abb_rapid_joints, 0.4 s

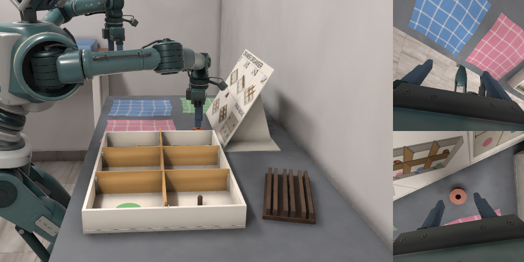R joints 95 16 -106 69 -80 78 81, 553 -80 846, 0 0 -100, -49 -87 0, 66. L joints 125 60 -100 123 -65 98 -117, 345 234 1025, 0 0 -100, 0 -100 0, 110. Torso joints 315. Base. Camera -98 -1457 1321, 40 86 -32, 91 -42 2
T_ROB_R: MoveAbsJ [95.4,16.2,-106.4,69.2,-79.8,77.8,80.6], vmax, fine, tool0;
T_ROB_R: g_MoveTo 66.0;
T_ROB_L: MoveAbsJ [124.9,60.3,-100.3,122.7,-64.7,97.8,-117.4], vmax, fine, tool0;
T_ROB_L: g_MoveTo 110.0;
Set_torso [314.5];
Set_base [0.0,0.0,0.0];

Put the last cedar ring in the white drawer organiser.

T_ROB_R: MoveAbsJ [92.7,15.9,-107.5,69.0,-81.5,75.1,81.0], vmax, fine, tool0;
Set_base [-0.1,-0.1,0.0];
